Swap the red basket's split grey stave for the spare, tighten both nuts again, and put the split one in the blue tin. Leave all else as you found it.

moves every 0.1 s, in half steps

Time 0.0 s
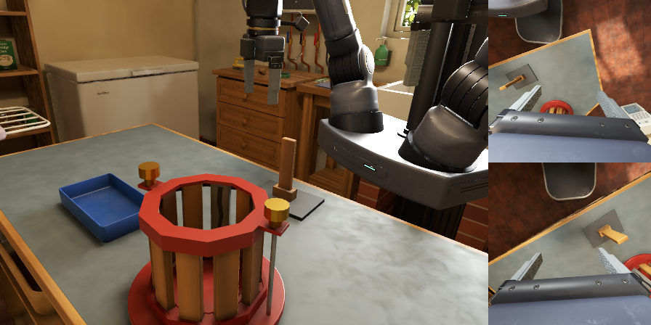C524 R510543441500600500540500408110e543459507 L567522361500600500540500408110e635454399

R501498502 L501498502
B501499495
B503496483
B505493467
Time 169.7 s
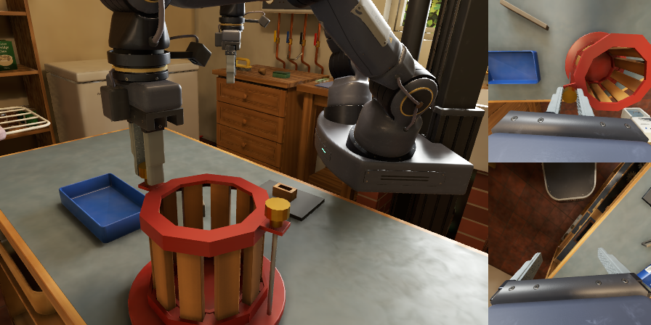C524 R492543498500600500499500400110e550459545 L470552353500600500556500417026e528483406

L503498503498620501500
L503498503498620501500
L503498503498622501500
L503498503498622501500e505500490
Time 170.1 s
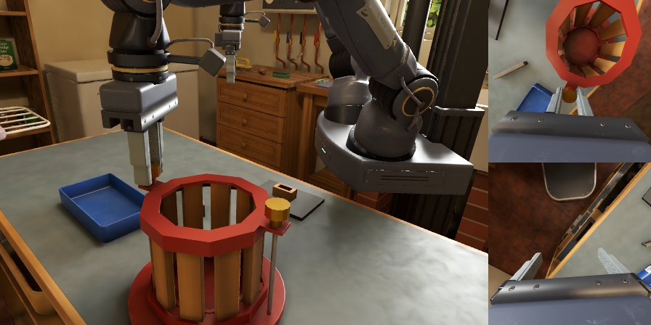C524 R492543498500600500499500400110e550459545 L470552354500600500471500404026e531482403

L503498503498620501500
L503498503498622501500
L503498503498622501500
L502498501498618501500
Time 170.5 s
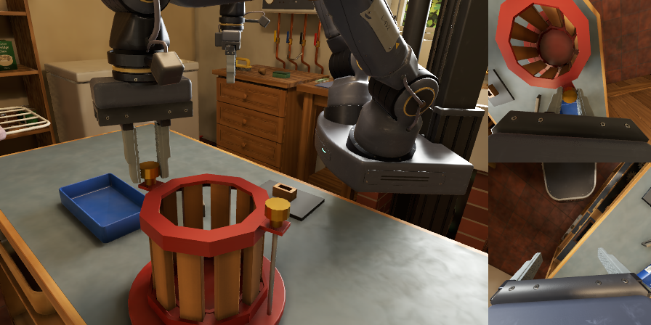C524 R492543498500600500499500400110e550459545 L470552354500600500407500462026e533481400

L502498501498620501500
L502498501500622500500
L502498501500622500500
L502498501500612500500e504500493
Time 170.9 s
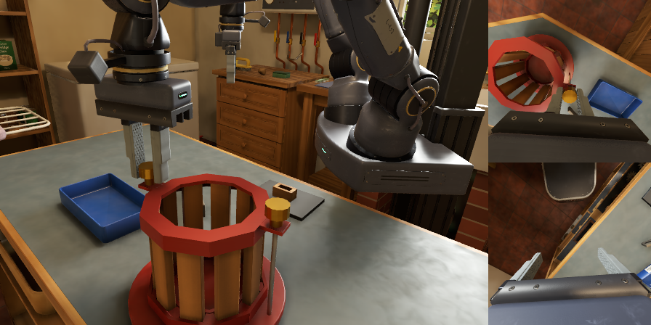C524 R492543498500600500499500400110e550459545 L470552354500600500412500548026e535482397

L501496502500572500500
hold
hold
hold
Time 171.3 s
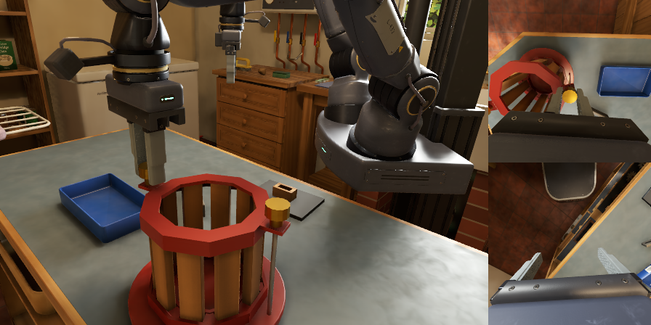C524 R492543498500600500499500400110e549459545 L470552354500600500432500573026e535481397

L501496502500494500512
L501496502500482500500
L501496502500442500500
L501496502500402500500
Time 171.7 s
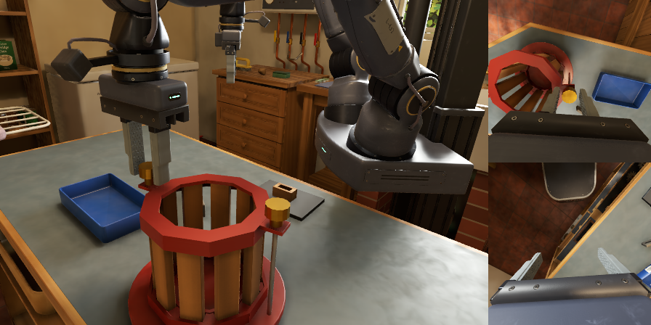C524 R492543498500600500499500400110e549459545 L470552354500600500414500550038e535481397

L503498503500382500500
L503498503500380500500
L503498503500380500500
L502498501500378500500
